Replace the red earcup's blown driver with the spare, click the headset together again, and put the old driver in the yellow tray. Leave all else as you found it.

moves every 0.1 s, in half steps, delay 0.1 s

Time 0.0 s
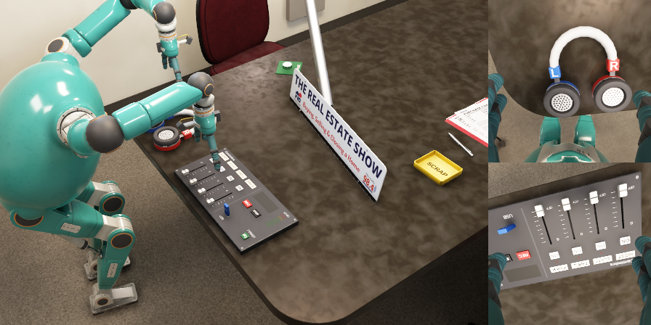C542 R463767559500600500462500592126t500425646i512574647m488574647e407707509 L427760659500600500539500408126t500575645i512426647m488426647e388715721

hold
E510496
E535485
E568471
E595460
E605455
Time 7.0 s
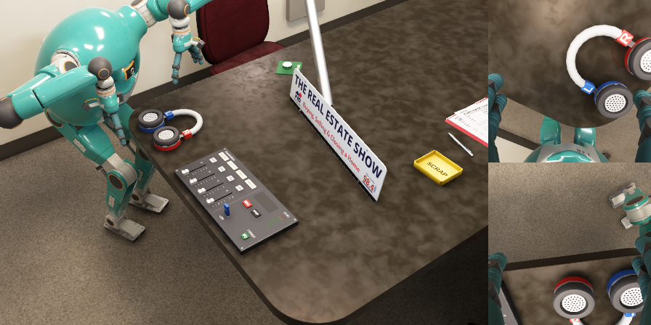C542 R382778606500600500448500585126t500425646i512574647m488574647e317736573 L439760666500600500452500412126t500575645i512426647m488426647e462715735

hold
hold
R500500500
Rt500502500i500498500m500498500 Lt500497500i500503500m500503500
Rt500505500i500495500m500495500 L493504498500496500500t500489500i500511500m500511500
L486508496500490500500t500488500i500512500m500512500
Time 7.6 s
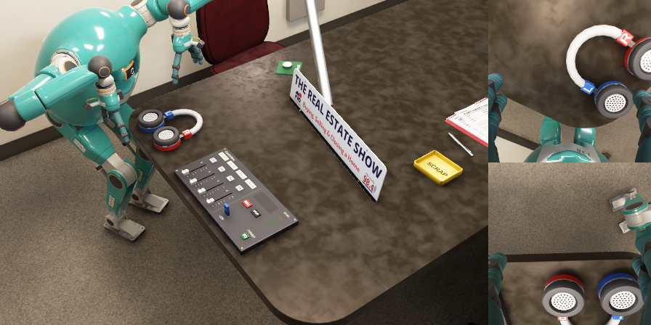C542 R382778607500600500445500583126t500426646i512572647m488572647e317736573 L439760666500600500453500412126t500573646i512428647m488428647e462715734

Rt500504500i500496500m500496500 L477516494500480500500t500490500i500511500m500511500
Rt500504500i500496500m500496500 L466522491500472500500t500493500i500511500m500511500
Ri500499500m500499500 L459526489500468500500t500494500i500511500m500511500
Rt500507502i500495501m500495501 L457528488500466500500t500494500i500511500m500511500
Rt500499500i500500499m500500499 L455530489500466500500t500494500i500504500m500504500
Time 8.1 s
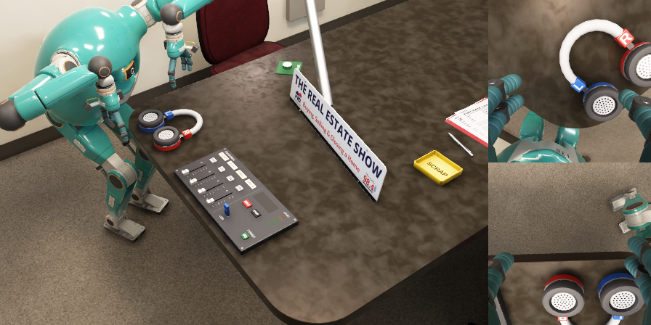C542 R382778607500600500445500584116t500433646i512566647m488566647e317736573 L430766663501600500474500403094t500558646i512447647m488447647e461714730

Rt500505501i500495501m500495501 L455530489500466500500t500493500i500504500m500504500
Rt500498498i500501499m500501499 L455530489501464502500t500492500i500504500m500504500
Rt500499499 L457530488501464502500t500496500i500507500m500507500
R512500507 L457528488500464500500t500502500i500501500m500501500
R529502514e560542484 L455528489500466500500t500498500i500500499m500500499e482494470
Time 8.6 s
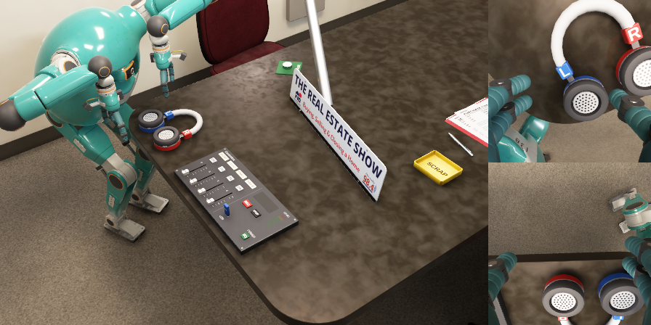C542 R383778607500600500445500584113t500434646i512565647m488565647e319738572 L417775660500600500511500401078t500550646i512455647m488455647e457714721

R556504527e593540484 L457530488500466500500t500490499i500507499m500507499e481492470
R579502539e619526491 L457530488500464500500t500498500i500499500m500499500
R589502546e625510504 L457528490498466501500t500500499i500498500m500498500
R594502549e615494513 L460526491498468501500t500503500
R589504546e596478519 L464522492500472500500
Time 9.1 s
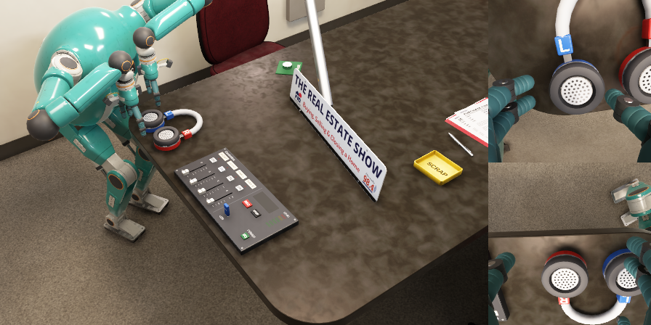C542 R401779616499600500445500583114t500434646i512565646m488565646e350744572 L406782657500600500540500408075t500547646i512455646m488455646e451712713

R577506541e580476524 L470520492501476502500
R561516529e561492521 L479514494501482502500
R546530521e542510514 L486508496500490500500
R528534517 L492504494
R510530505 L499502498500500500500
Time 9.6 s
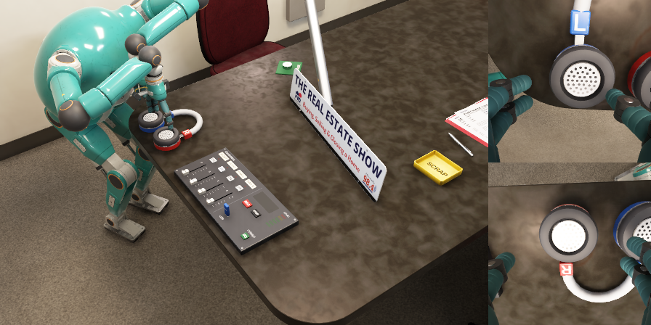C542 R419784625499600500445500583113t500434646i512565646m488564647e365743577 L400786655500600500555500416076t500547646i512454646m488454646e449713709

R500518500
R498508501
hold
hold
R497516497t500505500i500494500m500495500 L498514499
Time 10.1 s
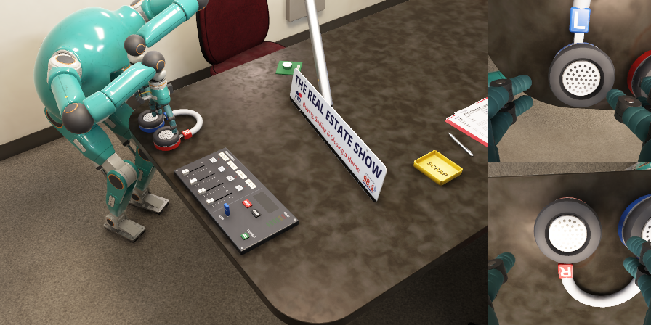C542 R419788625500600500445500584114t500434646i512565646m488565646e365744577 L400786655500600500555500416076t500547646i512454646m488454646e449713709

R492534494 L498528499
R489546493i500495500m500495500 L498538499
R493550496t500502500i500494500m500494500 L499540498
R498542499i500494500m500494500 L498532501
R500530500t500502500i500494500m500494500 L499524502
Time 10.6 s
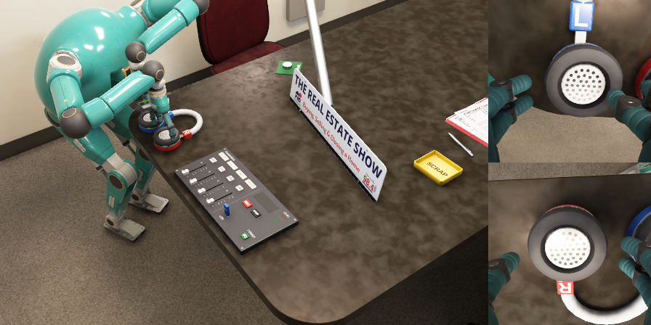C542 R417799624500600500445500584099t500440646i512556646m488556646e362749575 L399795654500600500555500416076t500547646i512454646m488454646e449717706

R500514500t500503499i500494500m500494500 L497520505
Rt500504499i500494500m500494500 L495526506
Rt500502500i500494500m500494500 L495532506
Rt500499500i500494500m500494500 L495536506t500498501
Ri500494500m500494500 L497534505
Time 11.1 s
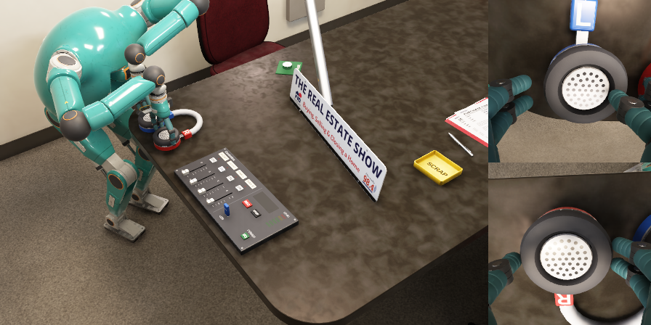C542 R417801624500600500445500583090t500442645i512549646m488549646e362750575 L399796655503600496555495417078t500549644i512454646m488454646e449717706

R501502498t500503500i500499500m500499500 Lt500497502
Rt500522501i500488500m500488500 Lt500496502
Rt500540496i500474497m500474497 Lt500495502
Rt500551490i500463493m500463493
Lt500494503
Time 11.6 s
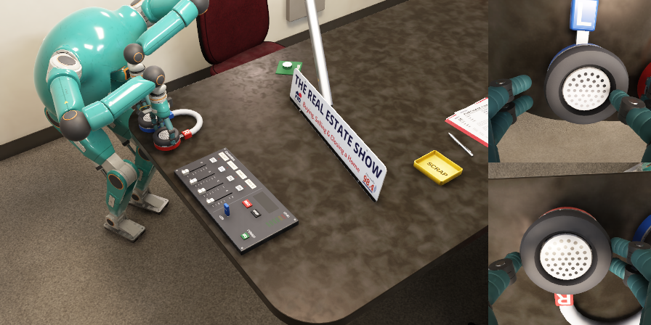C542 R417801624500600500445500584085t500444645i512547646m488547646e362750575 L399796655504600494555493417079t500550644i512454646m488454646e449716706

R499498498502502501500t500551489i500460492m500461492 Lt500494503
R499496498505502503500 Lt500494503
R499492498505500503500 Lt500493502
R499488498505500503500 Lt500493502
R501490498506500505500
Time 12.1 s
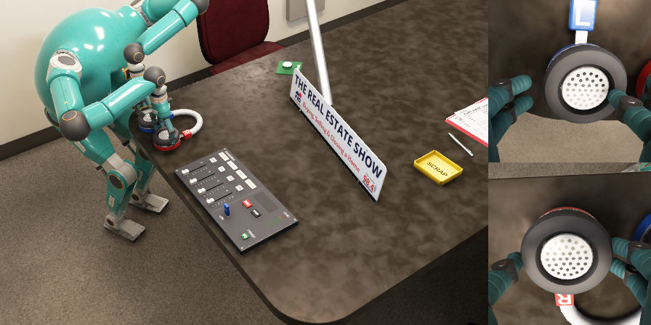C542 R417799624499600502445497584084t500445645i512547646m488547646e362750575 L399796655504600493555492417078t500549646i512454646m488454646e449716706

R503494497
R501494498505500503500 Lt500492502
R501492498505500503500
R501492498
R501490498
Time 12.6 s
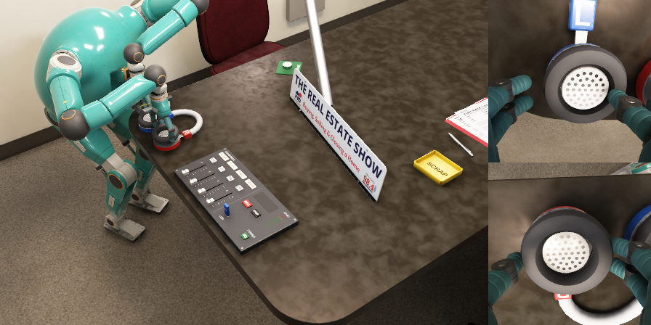C542 R417797624496600506445493583084t500445645i512547646m488547646e362749575 L399796655504600493555492417078t500549646i512454646m488454646e449716706

R501488498 Lt500491501
R501488498
hold
L498534507t500491501
hold
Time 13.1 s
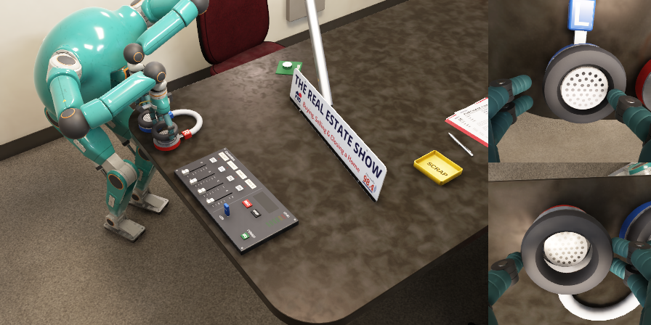C542 R417795624496600506445493583084t500445645i512547646m488547646e362748575 L399796655504600493555492417077t500548645i512454646m488454646e449716706

hold
Lt500491501
hold
R501502498
R503502497
Lt500490501
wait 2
R502486493
R509472487 L498530507
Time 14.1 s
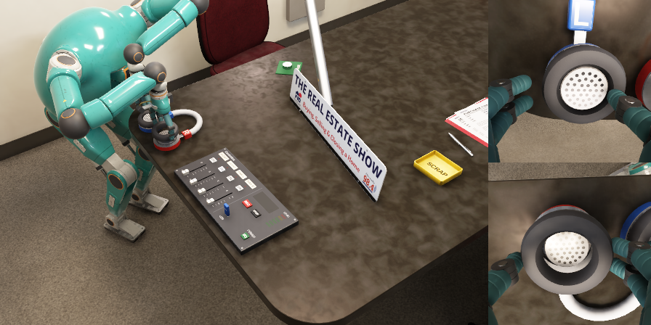C542 R417794624496600506445493583084t500445645i512547646m488547646e362748575 L399796654504600493555492417077t500548645i512454646m488454646e449716706

R518476471 L499520504
R530490453498500499500 L502506501
R545496434 L502488501t500490501
R553498421495500497500 L502470499
R557500418494500495500 L506456492t500501500
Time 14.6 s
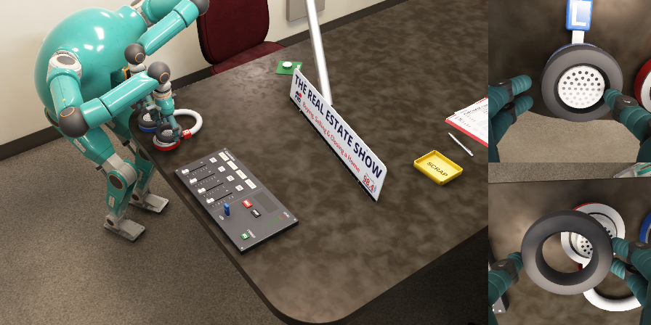C542 R425790611497600505445494583084t500445645i512547646m488547646e363746575 L399794655501600498555498416069t500540646i512454646m488454646e449716707

R553500421 L509454487t500507499
R546500430495500497500 L518472471t500508499
R539500442 L530492455e492504486
R528500460 L537506443
R517502474498502499500 L542510433
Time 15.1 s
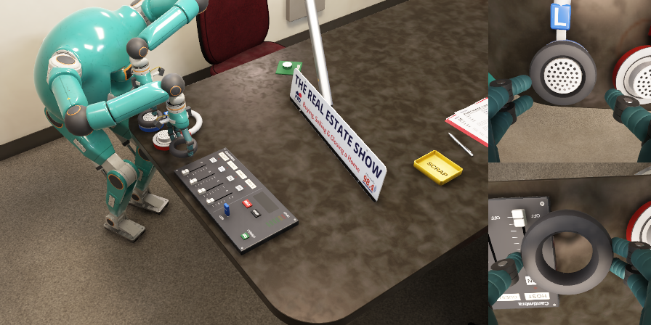C542 R438790592499600501445498584084t500445645i512547646m488547646e367746577 L405786647500600500555500416075t500546646i512454646m488454646e447716705

L546514430
R503500497 L546512432
R500500500499500498500 L540510438
L532510448
L524508463
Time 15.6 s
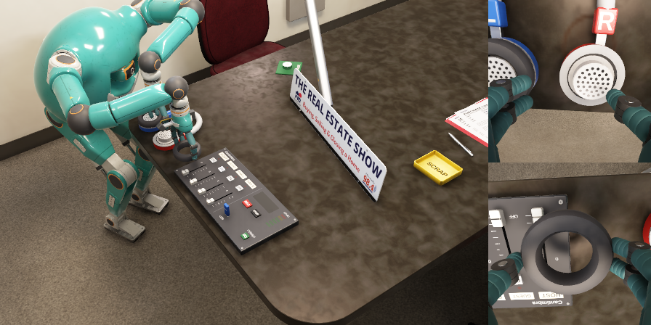C542 R440790590500600500446500584084t500445645i512547646m488547646e368746578 L416789629499600501555501416076t500547645i512454646m488454646e443724696

L518504476
L509502487
hold
hold
hold
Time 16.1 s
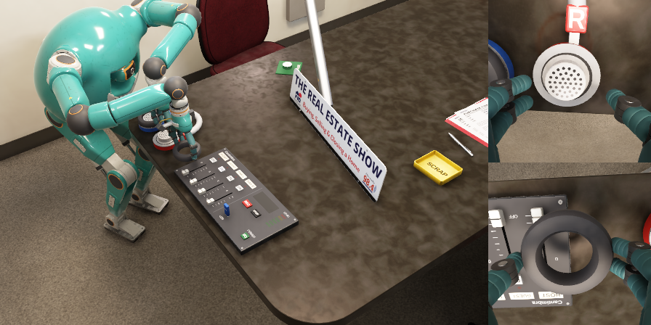C542 R439790590500600500446500584084t500445645i512547646m488547646e368746578 L419790624500600500555500416076t500547645i512454646m488454646e442725695

hold
hold
R501498502
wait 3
L496512501t500495500i500505500m500505500
L495524504
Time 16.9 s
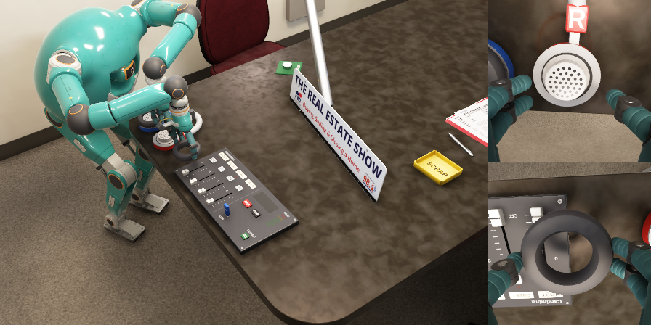C542 R440790590500600500446500584084t500445645i512547646m488547646e368746578 L419791624500600500555500416074t500546645i512455646m488455646e442725695

L495534504t500495500i500505500m500505500
L497536503t500495500i500505500m500505500
L498530501t500495500i500505500m500505500
L500522500t500495500i500505500m500505500
Lt500495500i500505500m500505500
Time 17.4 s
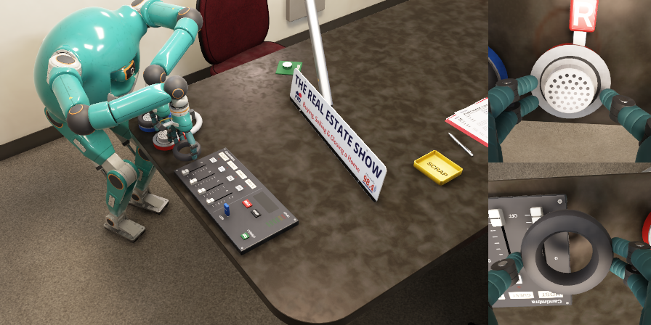C542 R440790590500600500446500584084t500445645i512547646m488547646e368746578 L418799625500600500555500416060t500539645i512462646m488462646e443729694

Lt500495500i500505500m500505500
Lt500495500i500505500m500505500
L500500500t500495500i500505500m500505500
Lt500501500i500505500m500505500
Lt500496499i500502500m500502500
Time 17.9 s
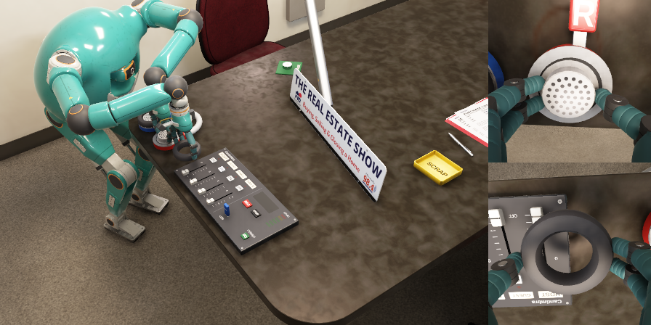C542 R440790590500600500446500584084t500445645i512547646m488547646e368746578 L418800625500600500555500416049t500534646i512468646m488468646e443729694

Lt500488497i500507499m500507499
L500498500t500479494i500512497m500512497
L500484500t500479494i500514497m500514497
L500468500t500479494i500516496m500516496
L507458502
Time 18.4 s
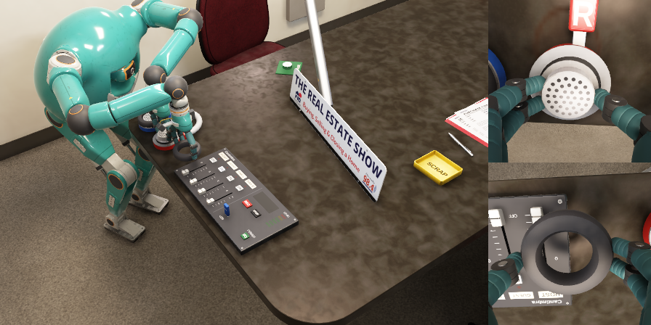C542 R440790590500600500446500584084t500445645i512547646m488547646e368746578 L418796625500600500555500416046t500531645i512469646m488468646e442728694

L515458508
L532470517
L550486527
L568498538
L581500546
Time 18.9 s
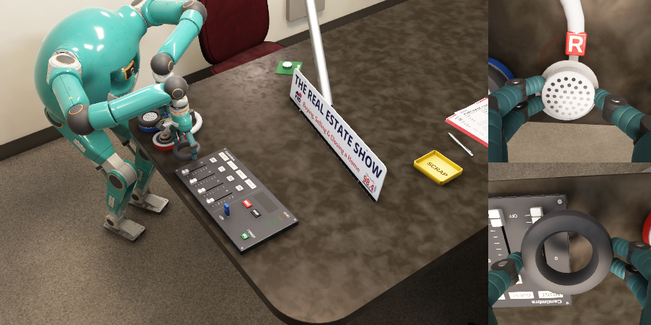C542 R440790590500600500446500584084t500445645i512547646m488547646e368746578 L432790632500600500555500416046t500531645i512469646m488469646e449724702

L588500549e543494558
L588500549
L585500547
L580502545
L570506539
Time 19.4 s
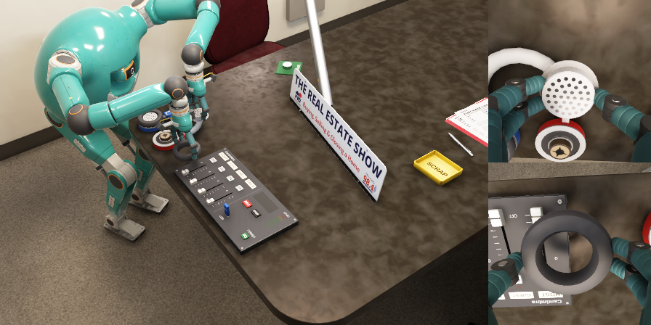C542 R440790590500600500446500584084t500445645i512547646m488547646e368746578 L453790644499600500555500416046t500531645i512469646m488469646e460725718

L560514532
L540534521
L522552512
L508554506499500498500
L502546501
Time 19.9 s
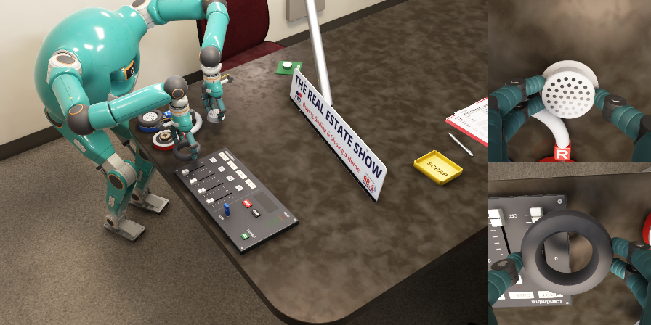C542 R440790590500600500446500584084t500445645i512547646m488547646e368746578 L462800650500600500555500416046t500531645i512469646m488469646e464730723

L499534498
L499522498
L500510500
hold
hold
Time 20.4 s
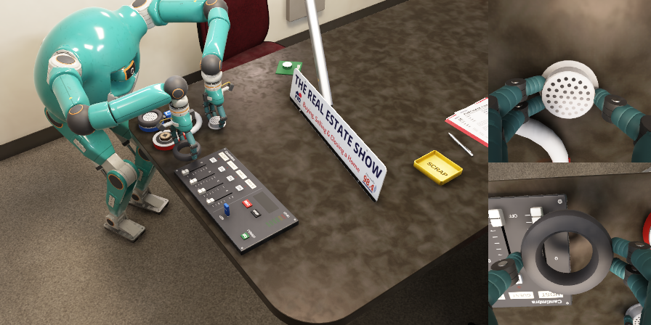C542 R440790590500600500446500584084t500445645i512547646m488547646e368746578 L463805650500600500555500416046t500531645i512469646m488469646e464733723

hold
Lt500490498i500508499m500508499
L500502500t500500499i500501500m500501500
Lt500501500i500499500m500499500
L500498500t500502500i500497500m500497500
L499484498t500503500i500496500m500496500
L498466499t500508500i500492500m500492500
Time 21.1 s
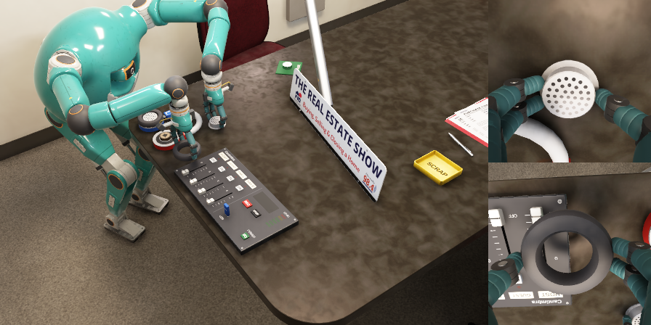C542 R440790590500600500446500584084t500445645i512547646m488547646e368746578 L463804650500600500555500416052t500535645i512466647m488466647e464732723

L491444497
L480434489
L461446476
L440466466e474472464
L425484458
